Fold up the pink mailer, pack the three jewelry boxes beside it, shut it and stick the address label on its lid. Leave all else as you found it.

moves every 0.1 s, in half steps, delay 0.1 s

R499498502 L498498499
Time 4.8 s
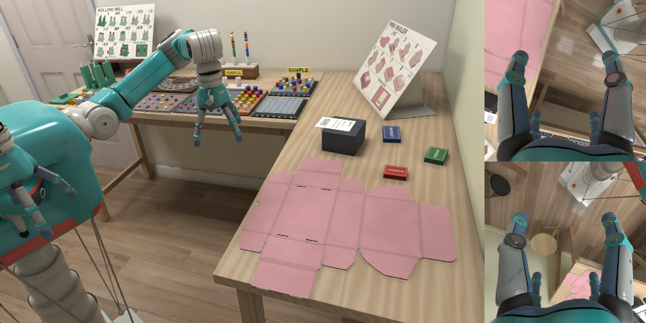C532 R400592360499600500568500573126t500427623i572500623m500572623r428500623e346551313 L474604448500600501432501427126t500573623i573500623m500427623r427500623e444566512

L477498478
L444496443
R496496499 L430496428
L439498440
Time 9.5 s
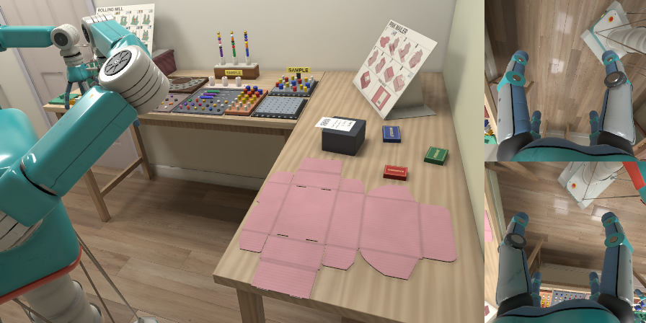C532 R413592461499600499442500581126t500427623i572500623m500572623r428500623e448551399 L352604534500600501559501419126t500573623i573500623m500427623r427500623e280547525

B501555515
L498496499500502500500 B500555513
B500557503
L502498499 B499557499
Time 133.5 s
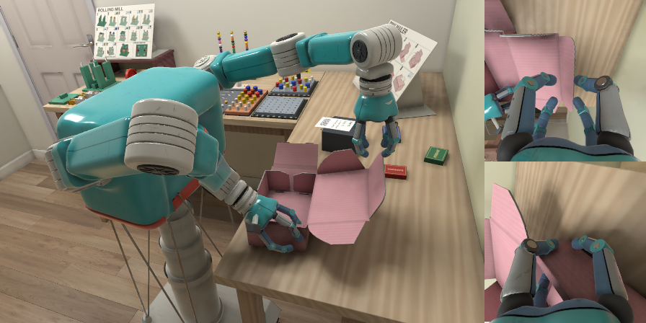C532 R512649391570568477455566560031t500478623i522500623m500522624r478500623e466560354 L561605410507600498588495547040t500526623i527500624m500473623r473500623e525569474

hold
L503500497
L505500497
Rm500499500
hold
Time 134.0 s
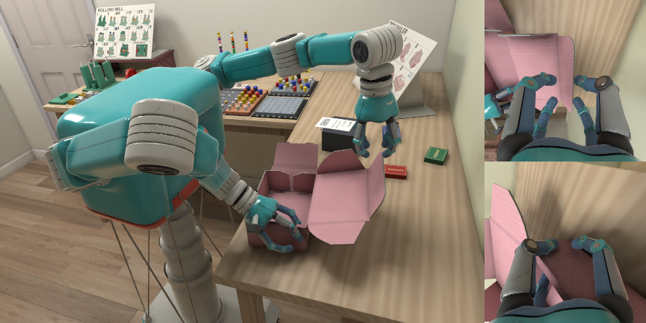C532 R512649391570568477455566560031t500478623i522500623m500523623r478500623e466560354 L562605410507600498588495548040t500526623i527500624m500473623r473500623e525569473

hold
L517526491499498502500
Rt500501500 L533548487
Rm500499500 L526538489
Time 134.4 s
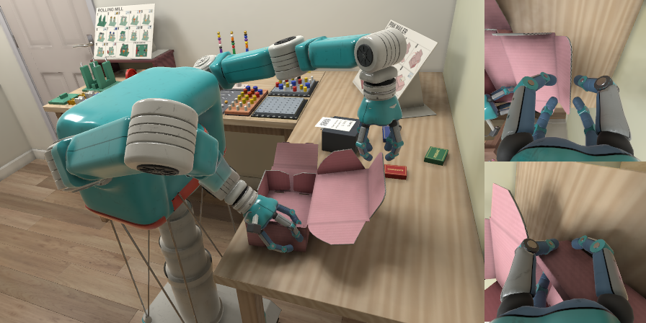C532 R512649391570568477455566560031t500478623i522500623m500522623r478500623e466560354 L565610409506600498587496548040t500526623i527500624m500473623r473500623e522572468

hold
hold
hold
Rm500499500 L501524498t500496500i495500500m500504500r504500500
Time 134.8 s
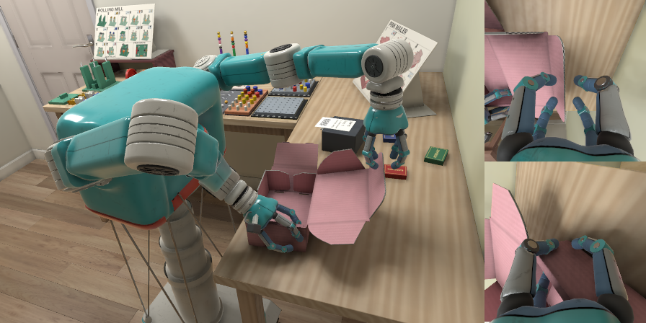C532 R512649391570568477455566560031t500478623i522500623m500522623r478500623e466560354 L566612409506600498587496548040t500526623i527500624m500473623r473500623e520573466

L500544500t500495500i494500500m500505500r505500500
L499546502t500495500i494500500m500505500
L496530501t500495500i494500500m500505500r505500500
L494516500t500495500i494500500m500505500r505500500
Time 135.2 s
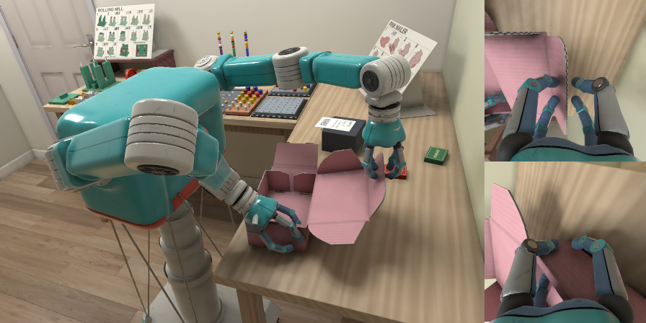C532 R512649391570568477455566560031t500478623i522500623m500522623r478500623e466560354 L566620409506600498587495548031t500522623i521500624m500478623r477500623e525577471

L493504502t500495500i494500500m500505500r505500500e509492511
Lt500495500i494500499m500506500r505500500e505492510
L498498499t500495500i493500499m500506500r505500500
Lt500495500i494500500m500506500r505500500
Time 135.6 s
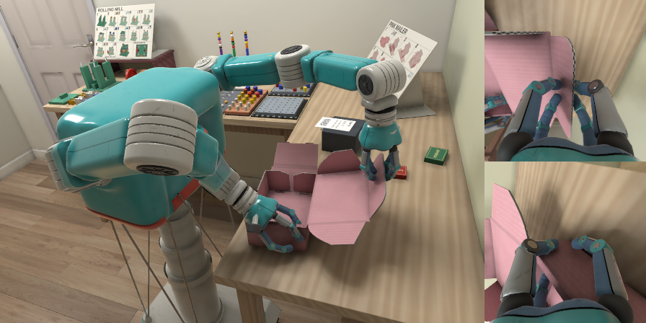C532 R512649391570568477455566560031t500478623i522500623m500522623r478500623e466560354 L564621409507600498587495548019t500515623i515500623m500483624r483500623e527577473

Li499500500m500506500r505500500
Lt500501500m500506500r505500500
L501498498m500502500r505500500
L491500501499498491500m500501499r506500500
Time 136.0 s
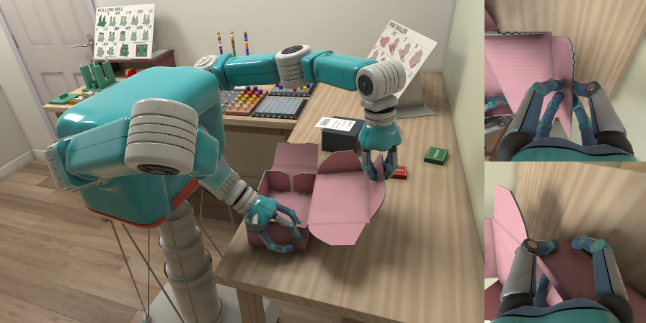C532 R512649391570568477455566560031t500478623i522500623m500522623r478500623e466560354 L564621409506600498587495548013t500515624i513500624m500488625r488500624e527577474

L477504506495498482500t500494498i493500497m500509496r507500497
L472520508494500477500t500484492i480500488m500522487r519500487
L474538509494500477500t500478485i470500478m500531476r528500476
L475554507494500477500t500481487r528500477
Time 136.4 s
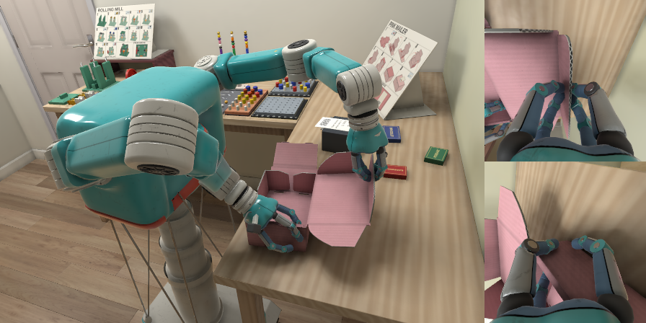C532 R512649391570568478455566560031t500478623i522500623m500522623r478500623e466560354 L559625410522597494585484550003t500509621i508500621m500492623r492500622e534576484

L477562506494500477500t500488492i479500486m500524483r521500485
L475560507494500477500t500487492i477500484m500526481r523500483
L468552509494502479500t500485489i475500480m500528477r526500479e509506519
L464554510494502479500t500482488i472500477m500530474r529500476e507510512
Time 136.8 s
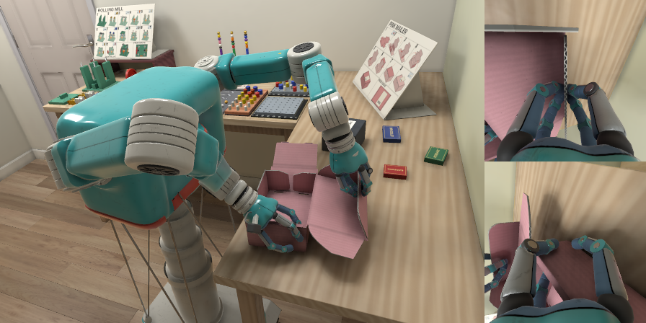C532 R512649392570568478455566560031t500478623i522500623m500522623r478500623e466560354 L555636412537592490582473551002t500508621i508500621m500493622r492500622e536580488

L466556508494502479500t500483488r528500477
L478538504496500486500
L492514500499500496500m500530474
hold
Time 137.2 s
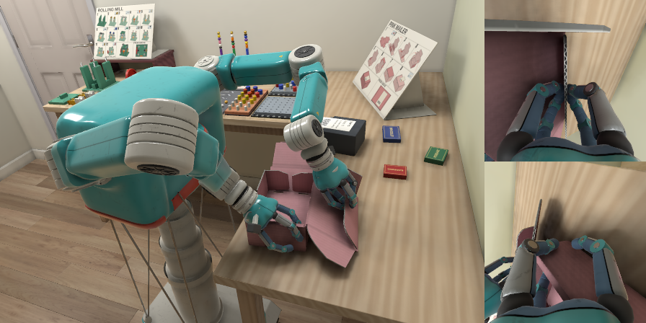C532 R512649392570568478455566560031t500478623i522500623m500522623r478500623e466560354 L550645413548587486578465552002t500508621i508500621m500493622r492500622e537582490

hold
L512472493503502509500t500487492i478500484m500524482r522500484
L528444490507502519500t500495497i492500495m500509495r508500495
L533438487508500523500t500501500i501500500m500499500r499500500
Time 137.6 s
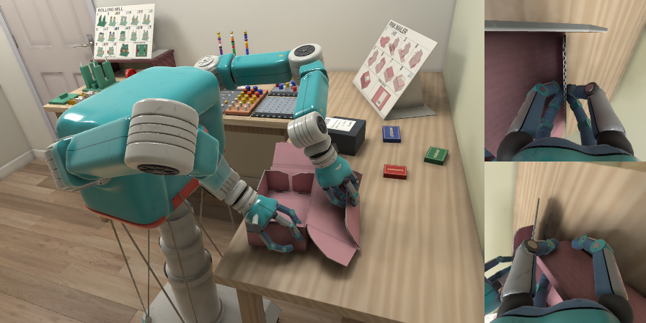C532 R512649392570568478455566560031t500478623i522500623m500522623r478500623e466560354 L553640412542590488581469551002t500508621i508500621m500493622r492500622e537580490

L531446488508500523500t500502500i502500500m500498500r498500500
Rt500500499 L526442491506500523500t500503500i503500500m500497500r497500500
L517432493506500523500t500504500i504500500m500496500r496500500
L507426496t500515501i515500501m500483500r485500501
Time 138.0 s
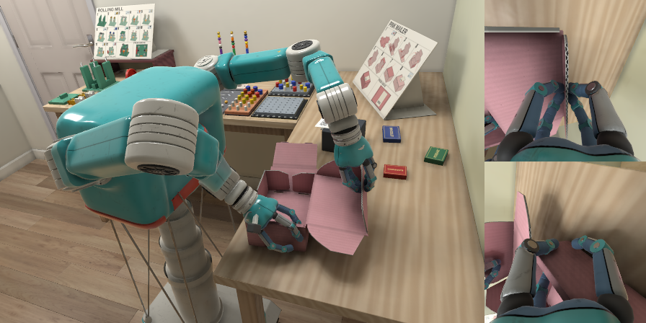C532 R512649392570568478455566560031t500478623i522500623m500522623r478500623e466560354 L557629411527596492584480550008t500511621i510500621m500490623r489500622e536578487

L502424499t500523501i523500501m500476500r475500500
L502416499500500500500t500517501i518500501m500481500r480500500e485454493
Rt500501500 L500414506i511500501r489500501
L487438544499500504500m500497501r497500501
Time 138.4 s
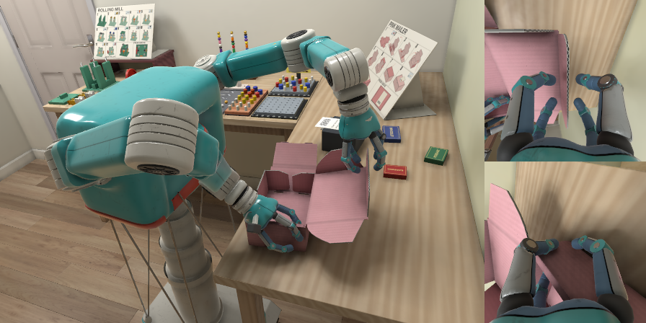C532 R512649392570568478455566560031t500478623i522500623m500522623r478500623e466560354 L558612411523597493585483549048t500531622i529500623m500470623r469500622e533570485

L472470585500500508500t500500501
L465492607499500510500r501500500
L462502610498500512500e526498619
Rt500501501 L462508610498500512500
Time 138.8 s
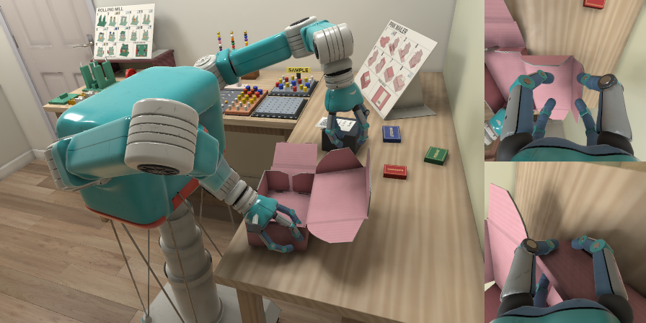C532 R512649392570568478455566560031t500478623i522500623m500522623r478500623e466560354 L551606429518598492586488549050t500532623i531500623m500468624r468500623e538565501

L462512610498500512500
L463518608498502512500
L463524608498502512500
L464530604498500512500
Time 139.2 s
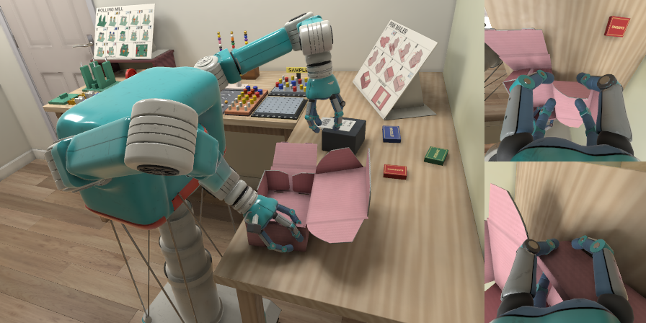C532 R512649392570568478455566560031t500478624i522500623m500522623r478500623e466560354 L543609453510599489587496549050t500532623i531500623m500469624r468500623e540567526

Rt500500499m500499499 L465534600498500512500
L466546598498500512500e465514607
L467556593498500512500
L472572579498500512500
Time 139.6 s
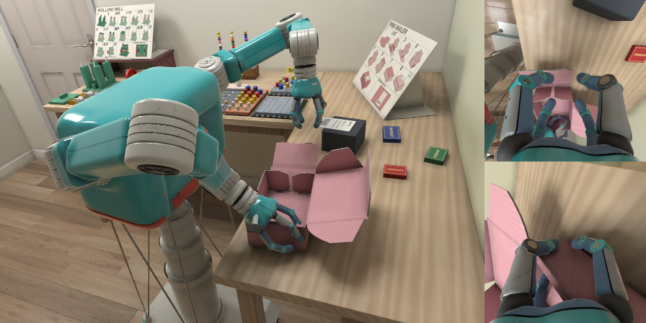C532 R512649392570568477455566560031t500478623i522500623m500523623r478500623e466560354 L534620477501599487587505549050t500532623i531500623m500469624r468500623e532571556

L479582563499502510500
L486574540500502506500
L495558517501500504500
Rm500498500 L499532504
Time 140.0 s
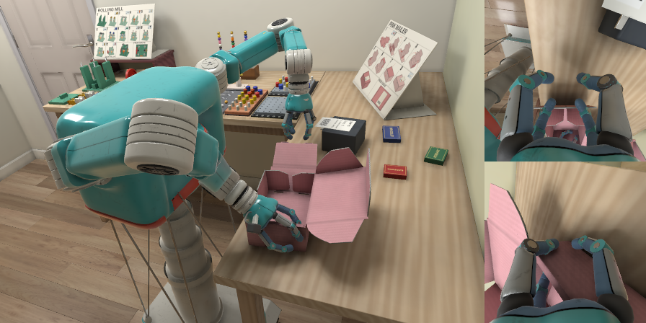C532 R512649392570568478455566560031t500478623i522500623m500523623r478500623e466560354 L530635487496599487587510548050t500532623i531500623m500469624r468500623e528577566

hold
L501500498
hold
L502502494
L494512473
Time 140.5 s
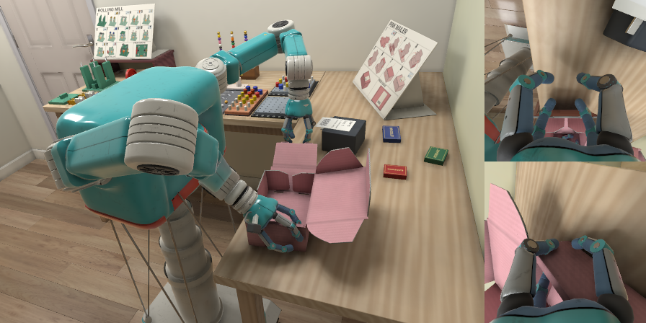C532 R512649392570568478455566560031t500478623i522500623m500522623r478500623e466560354 L530637487496599487587510548050t500532623i531500623m500469624r468500623e528578566

L484522449498500501500
L482508436493498502500
L484486437486498504500e522504461
L484474437475500507500e510500480
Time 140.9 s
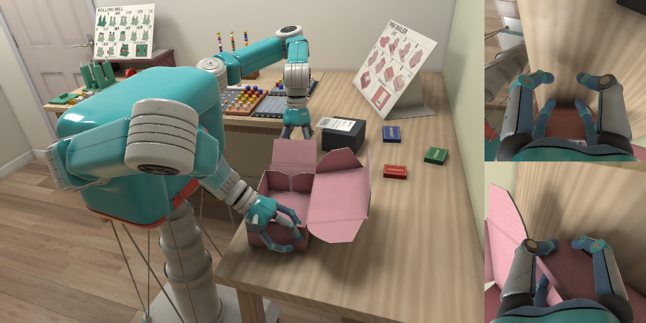C532 R512649392570568478455566560031t500478623i522500623m500522623r478500623e466560354 L527639476495598483586513549050t500532623i531500623m500469624r468500623e533581558

L482474436464500510500e501508496
L484476437459500512500
L484478437457500512500
L485488433457500512500
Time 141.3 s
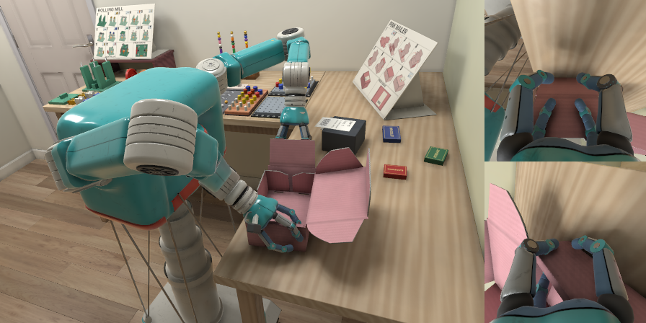C532 R512649392570568478455566560031t500478623i522500623m500522623r478500623e466560354 L523634462488590458585532543050t500532623i531500623m500469624r468500623e535583556

L483502432459500510500
L483518434470500508500
L485526441486500504500
L490522459511500497500m500499500
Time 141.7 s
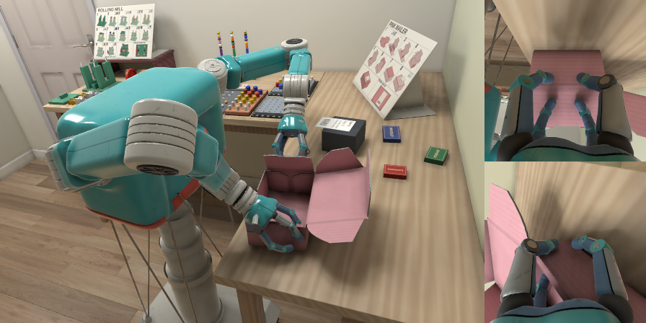C532 R512649392570568478455566560031t500478623i522500623m500522623r478500623e466560354 L519635448482576437582546532048t500532623i531500623m500470623r469500623e536591554

L494514477532500491500m500497500r498500501
L498514487543498484500
L501518490542498479500m500497500r498500501e520462414
L502522492537498474500r498500501e514470414
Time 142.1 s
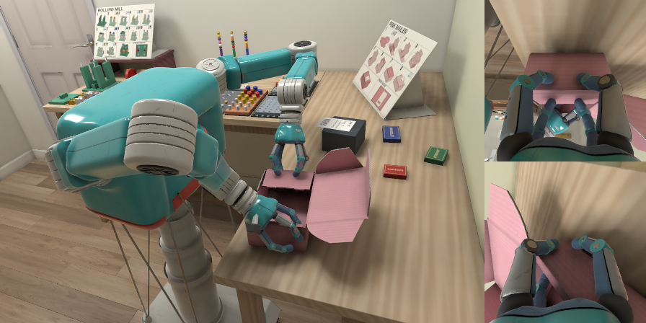C532 R512649392570568478455566560031t500478623i522500623m500522623r478500623e466560354 L518639443489588454585532541050t500532623i531500623m500468623r469500623e542590540

L504524493532498472500e508478419
Rt500500501 L503518497520498481500r500500499
L504508499
Lm500502501r501500500
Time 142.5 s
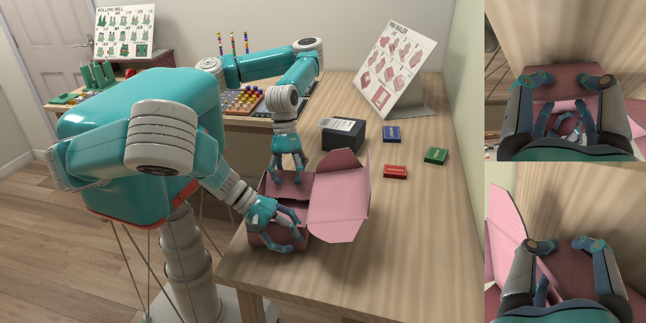C532 R512649392570568477455566560031t500478624i522500623m500522623r478500623e466560354 L518643442504596471588510547053t500532623i531500623m500465623r468500623e544585524

Lm500503501
Lm500504500
Rt500500499 L502502501501500496500m500505500
L504510499501500484500
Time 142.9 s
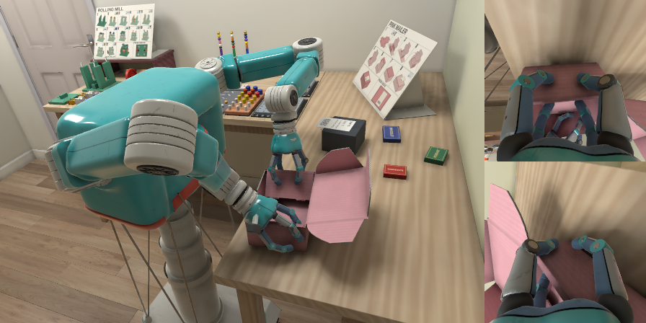C532 R512649392570568477455566560031t500478624i522500623m500522623r478500623e466560354 L518643442504596471588510547053t500532623i531500623m500465624r468500623e544585524

L507518498501498471500m500506500
L507522498500498465500m500506499
L509522499499498462500
L515518500499496462500
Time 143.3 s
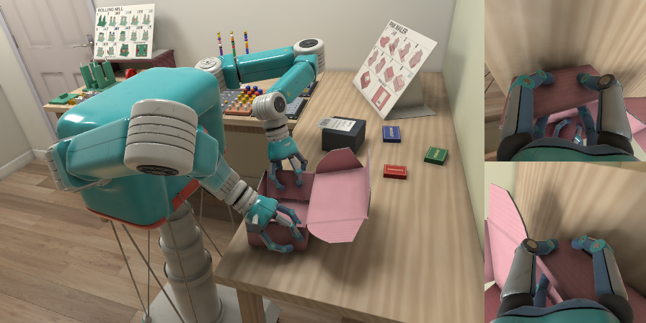C532 R512649392570568478455566560031t500478623i522500623m500522623r478500623e466560354 L520646442525593471588491548050t500532623i531500623m500468624r469500624e544585519

L520514502501494463500
L526512504501494463500
L526510504502494465500
L519508506503496478500
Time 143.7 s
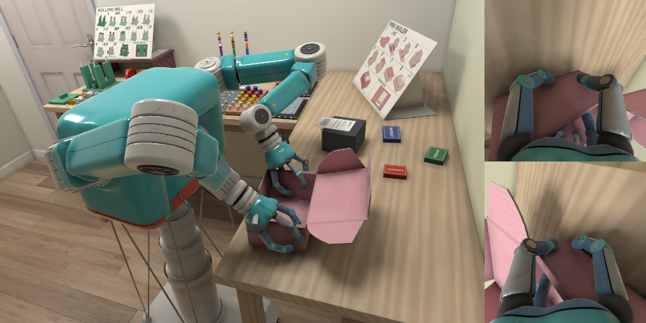C532 R512649391570568477455566560031t500477623i522500623m500522623r478500623e466560354 L524649442550582472580468551051t500532623i531500623m500467623r469500624e543586511

Lm500506499
Rt500501500 Lm500507499
Lm500508499
Rt500502500 Lm500508499
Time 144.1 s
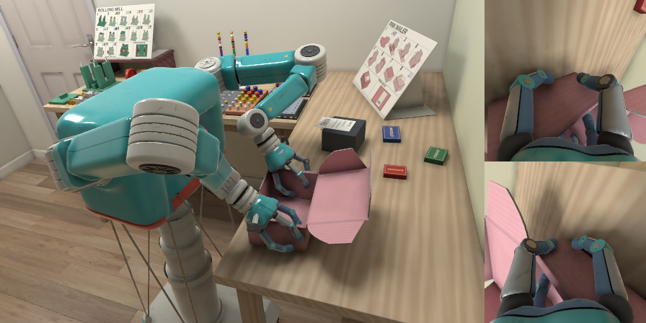C532 R512650392569568476456566561032t500477623i522500623m500522623r478500623e467560355 L525649442555578472577464552053t500532623i531500623m500466623r469500624e543587508

L505504504505500497500t500495500i496500500m500503500r505500500
Rm500499500 L505504504512504489500t500494500i495500500m500501500r506500500
Rt500502499 L503502503518508481500i495500500
L503500505524510476500t500498499i496500499m500506499r504500498
L503502505527510475500t500491496i487500495m500518496r514500494
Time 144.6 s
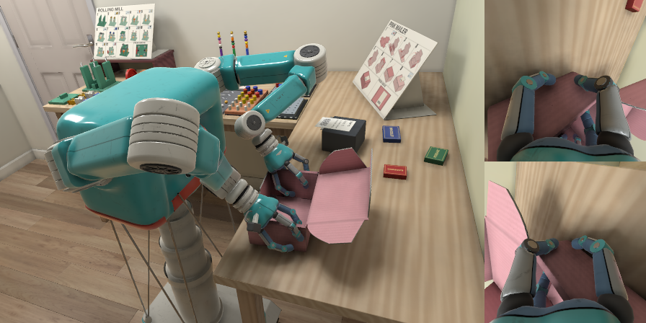C532 R513649392569568476456566561031t500478623i522500623m500522623r478500623e467560355 L525648442562575475575453546049t500526623i527500623m500464623r474500624e542585502

Rm500499499 L503502505527508475500t500482492i475500488m500532489r525500488
L504502507526506477500t500477488i469500482m500540482r531500482e481480446
L503502503520504483500t500481490i480500488m500534484r521500488e481472454
L500500500512504489500t500489496i491500497m500511497r512500495
